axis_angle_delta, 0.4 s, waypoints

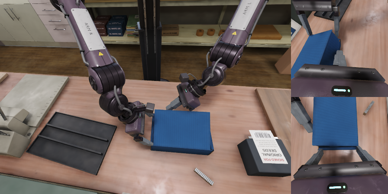R 641 -106 880, 6 47 -88, 99 -16 -2, 110. L 568 -11 891, 5 -70 -71, -99 6 -12, 0. Base. Camera 869 -117 1390, -60 2 -80, 12 99 -7

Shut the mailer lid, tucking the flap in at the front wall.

right position: -1.1 0.5 -1.6; rotation: -0.77 -0.03 -0.64 6.4
left position: 0.1 -0.1 -0.1; gripper: 0.0
base: 0.0 0.0 0.0
